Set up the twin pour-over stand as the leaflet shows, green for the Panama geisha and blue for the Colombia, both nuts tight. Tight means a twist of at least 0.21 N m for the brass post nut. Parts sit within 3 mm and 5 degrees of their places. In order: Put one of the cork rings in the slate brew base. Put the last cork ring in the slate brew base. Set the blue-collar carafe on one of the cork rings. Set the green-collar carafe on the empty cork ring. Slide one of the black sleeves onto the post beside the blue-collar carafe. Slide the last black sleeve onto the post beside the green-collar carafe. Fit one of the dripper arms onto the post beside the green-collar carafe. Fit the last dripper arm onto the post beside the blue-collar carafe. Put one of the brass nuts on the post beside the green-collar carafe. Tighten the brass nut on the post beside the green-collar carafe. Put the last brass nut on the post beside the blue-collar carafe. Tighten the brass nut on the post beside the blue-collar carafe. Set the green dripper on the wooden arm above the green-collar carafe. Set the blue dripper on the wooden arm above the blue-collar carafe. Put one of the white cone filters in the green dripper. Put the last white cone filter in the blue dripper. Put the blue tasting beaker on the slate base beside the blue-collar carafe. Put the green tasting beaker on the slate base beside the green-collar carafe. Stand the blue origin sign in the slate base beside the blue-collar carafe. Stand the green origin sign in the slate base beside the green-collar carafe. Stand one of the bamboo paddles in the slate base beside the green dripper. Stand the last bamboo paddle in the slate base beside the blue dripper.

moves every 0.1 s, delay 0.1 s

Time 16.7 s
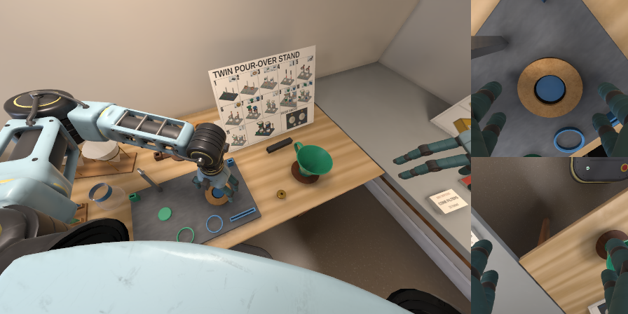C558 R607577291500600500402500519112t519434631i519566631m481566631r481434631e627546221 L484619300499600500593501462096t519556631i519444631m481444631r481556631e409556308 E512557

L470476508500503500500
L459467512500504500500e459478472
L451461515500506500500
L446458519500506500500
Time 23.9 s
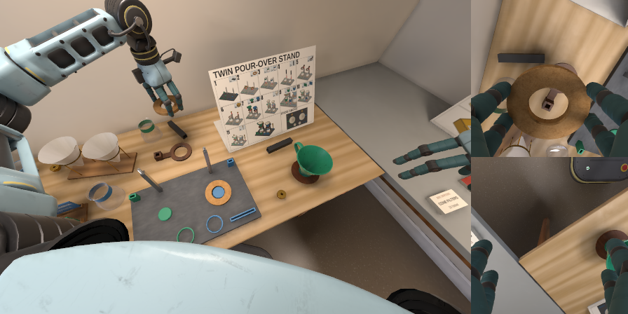C558 R607577291500600500402500519112t519434631i519566631m481566631r481434631e627546221 L444586357500600501572500431074t519544631i519454631m481453631r481545631e396543299 E512557

L500499499 B495508509
B486521524
B478533538
B473539544
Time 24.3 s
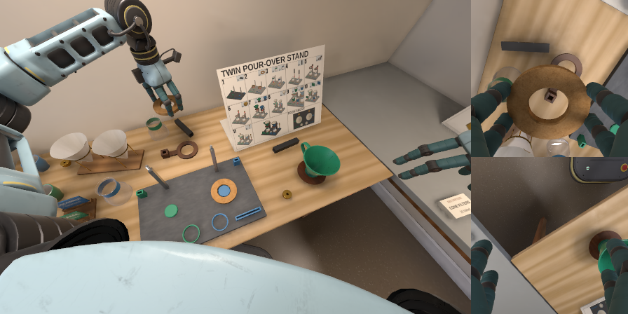C558 R606578291499600500402499519112t519434631i519566631m481566631r481434631e624546220 L443585357499600500572501431074t519544631i519454631m481453631r481545631e393543297 E512557

B475537542
B481527531
B491514516
B496512512
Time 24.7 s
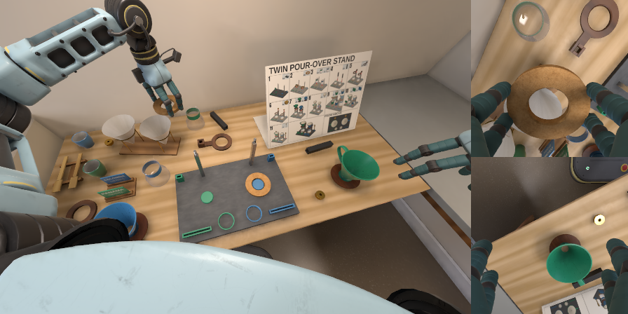C557 R608576291501600500402501519112t519434631i519566631m481566631r481434631e631546221 L445586357501600501573500431074t519544631i519454631m481453631r481545631e400543300 E512557

B496522522
B492537536
B490546543
L488501497 B490546542
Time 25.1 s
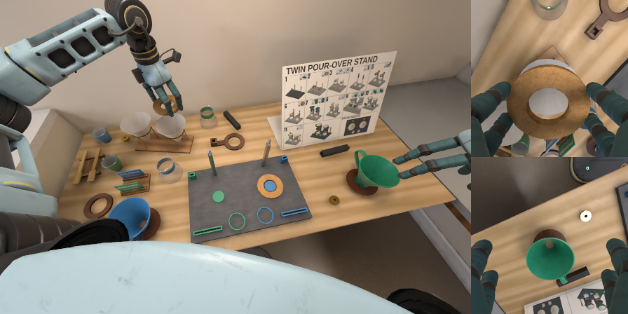C558 R606578291499600500402499519112t519434631i519566631m481566631r481434631e627546219 L443585357499600500572501431074t519544631i519454631m481453631r481545631e397543300 E512557

B493535532
B496518517
hold
Li501517500m501518500r501484500
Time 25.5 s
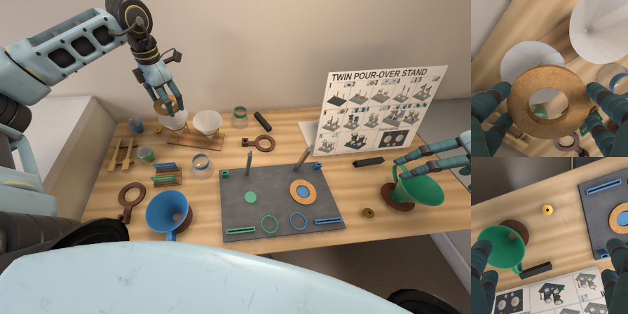C558 R609576291501600500402501519112t519434631i519566631m481566631r481434631e630546220 L446586357501600500573500431074t519544631i519454631m481453631r481545631e399543299 E512557

hold
L494501500500500500500
R494497499
Li501517500m501518500r501484500
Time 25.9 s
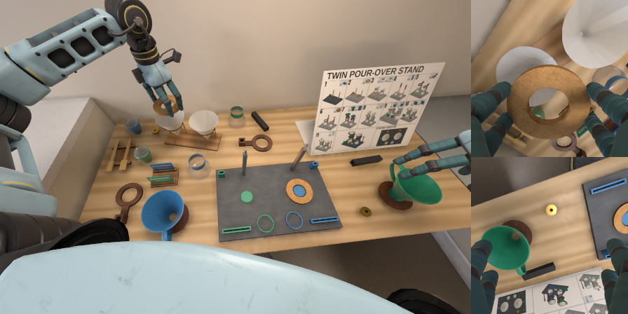C558 R607577291500600500402500519112t519434631i519566631m481566631r481434631e627546221 L444586357500600500572500431074t519544631i519454631m481453631r481546631e396543299 E512557

Li501517500m501518500r501484500
Lt499489500i501517500m501518500r501484500
Li501517500m501518500r501484500
Li501517500m501518500r501484500
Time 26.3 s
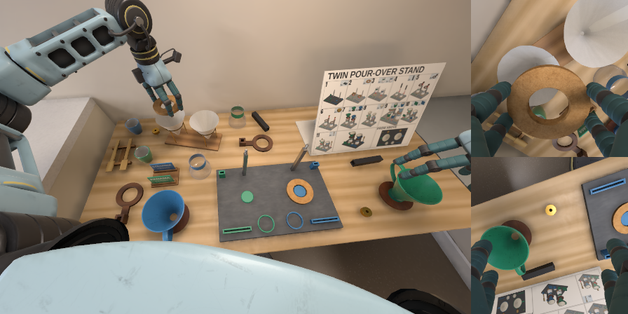C558 R607577291500600500402500519112t519434631i519566631m481566631r481434631e627546221 L444586357500600500572501431074t519544631i519454631m481453631r481546631e396543299 E512557

Li501517500m501518500r501484500
Li501517500m501518500r501484500
Li501517500m501518500r501484500
L501498498i501517500m501518500r501484500
L503496495500498500500i501517500m501518500r501484500
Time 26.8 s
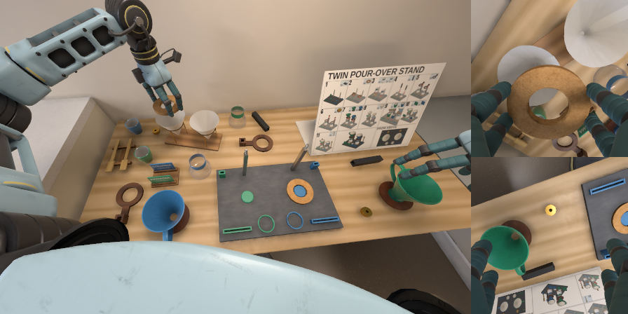C558 R607577291500600500402500519112t519434631i519566631m481566631r481434631e627546221 L444586357500600501572501431074t518544631i519454632m481453631r481546632e396543299 E512557

L509491490500495500500i501517500m501518500r501484500
L518484482500489500500i501517500m501518500r501484500
L528477472500484500500i501517499m501518499r501484499
L538472463500479500500i501517499m501518499r501484499
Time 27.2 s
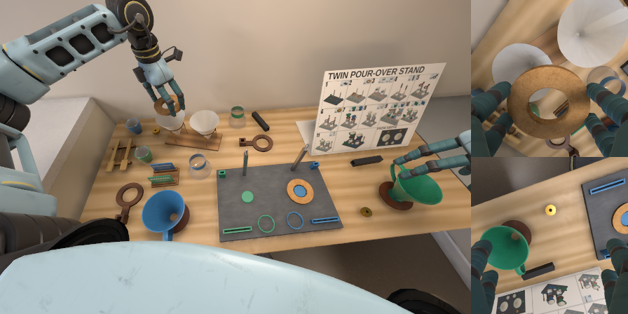C558 R607577291500600500402500519112t519434631i519566631m481566631r481434631e627546221 L449582353500600501578501438074t518544631i519454632m481453631r481546632e396542299 E512557

L546471456500476500500i501517500m501518500r501484500
L551473451500473500500i501516500m501518500r501484500
L554478447499472499500i501516500m501518500r501484500
L556483445499472499500i501516500m501518500r501484500e523484514
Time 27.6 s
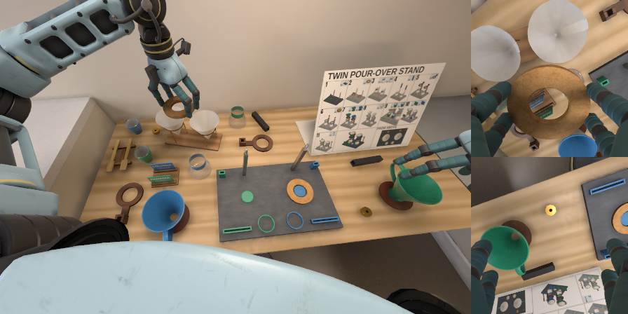C558 R607577291500600500402500519112t519434631i519566631m481566631r481434631e627546221 L462574341499600501591501458074t518544631i519454632m481453631r481546631e399539301 E512557

L557489444499472499500i501516500m501518500r501484500
L557493444499472499500i501516500m501518500r501484500
L558497443499471499500i501517500m501518500r501484500
L558500443499471499500i501517500m501519500r501484500
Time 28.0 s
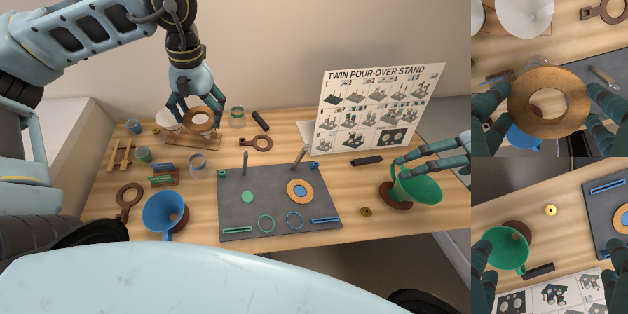C558 R607577291500600500402500519112t519434631i519566631m481566631r481434631e627546221 L480571325499600501599501486074t518544631i519454632m481453631r481546631e406534305 E512557

L557505444499471499500i501517499m501519499r501484499
L555513446499472499500i501516499m501518499r501484499e550486515
L550525450499472499500i501516499m501518499r501484499e549489512
L543539456499472499500i501516500m501518500r501484500e545498511
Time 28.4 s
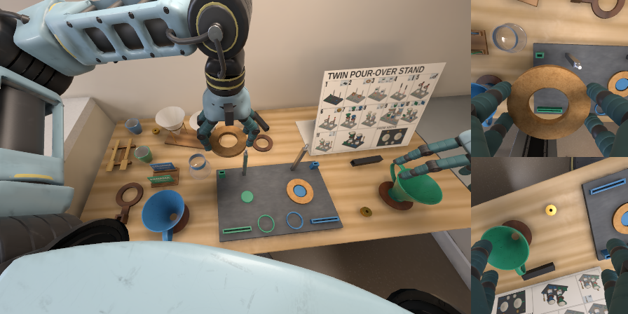C558 R607577291500600500402500519112t519434631i519566631m481566631r481434631e627546221 L497573308499600501599501517074t518544631i519454632m481453631r481546631e420529311 E512557

L534552465499471499500i501516500m501518500r501484500
L523564476499471499500i501516500m501518500r501484500
L513572485500472499500i501516500m501518500r501484500
L506577491500472498500i501517500m501518500r501484500
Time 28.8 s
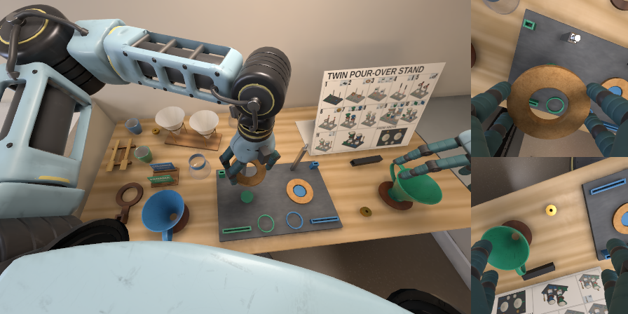C558 R607577291500600500402500519112t519434631i519566631m481566631r481434631e627546221 L508589298498600500589501546074t518544631i519454632m481453631r481546631e433530314 E512557

L502577495500473498500i501517500m501519500r501484500
L500573497500474498500i501516500m501519500r501484500
L499565498500478499500i501516500m501518500r501484500
L499554498501484499500i501516499m501518499r501484499
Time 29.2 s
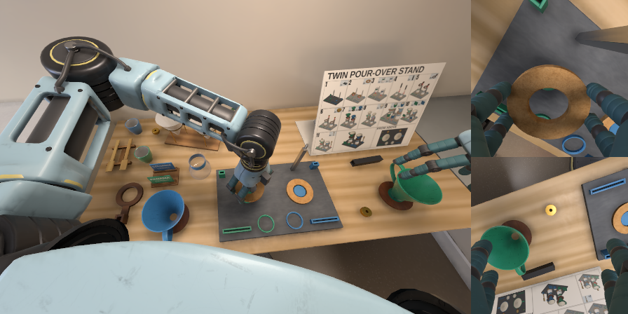C558 R607577291500600500402500519112t519434631i519566631m481566631r481434631e627546221 L509612297499600500572501569074t518544631i519454632m481453631r481546631e437540317 E512557

L499541499501489499500i501516499m501518499r501484499
L499527499i501516499m501518499r501484499
L498516499i501516500m501518500r501484500
Li501516500m501518500r501484500
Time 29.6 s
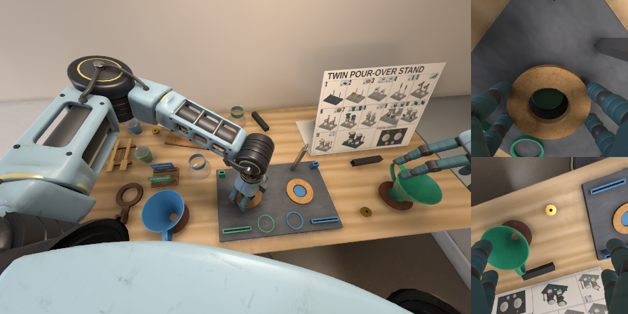C558 R607577291500600500402500519112t519434631i519566631m481566631r481434631e627546221 L509625297500600500563500578074t518544631i519454631m481453631r481546631e439547317 E512557

Li501516500m501518500r501484500
Li501516500m501518500r501484500
Li501516500m501519500r501484500
Li501516500m501519500r501484500
Li501517500m501519500r501484500
L500500499i501516500m501518500r501484500
L499501499i501516500m501518500r501484500
L499503498499500501500i501516500m501518500r501484500
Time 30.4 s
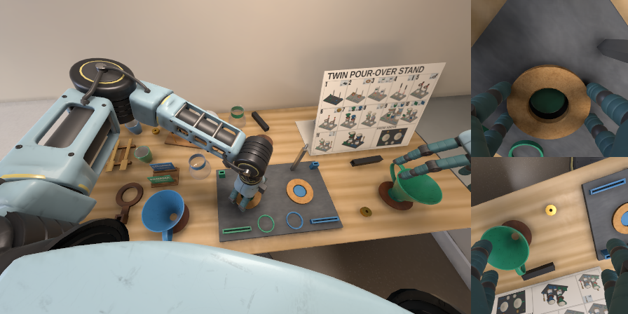C558 R607577291500600500402500519112t519434631i519566631m481566631r481434631e627546221 L509626297500600500563500578074t518544631i519454632m481453631r481546631e439548317 E512557

L499505498i501516500m501519500r501484500
L499506499i501516500m501519500r501484500e504499501
L499506499500500500500i501516499m501519499r501484499e503500500
L499506500i501516499m501518499r501484499
